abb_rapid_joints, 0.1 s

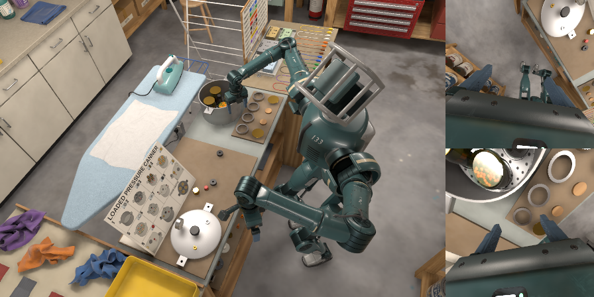R joints 80 100 -89 117 -93 81 -84, 306 -468 156, 1 0 -100, -98 -20 -1, 82. L joints 139 49 -116 91 -59 102 -142, 440 288 422, -1 0 -100, 0 -100 0, 110. Torso joints 388. Base. Camera 527 724 1409, -5 -61 -79, -97 23 -11
T_ROB_R: MoveAbsJ [80.5,100.1,-89.3,117.5,-92.9,81.1,-84.2], vmax, fine, tool0;
T_ROB_R: g_MoveTo 82.3;
T_ROB_L: MoveAbsJ [138.6,49.3,-116.5,90.9,-59.5,102.1,-142.4], vmax, fine, tool0;
T_ROB_L: g_MoveTo 110.0;
Set_torso [387.7];
Set_base [0.0,0.0,0.0];

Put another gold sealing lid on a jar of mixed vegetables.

T_ROB_R: MoveAbsJ [77.7,103.9,-91.3,128.5,-95.8,77.5,-88.7], vmax, fine, tool0;
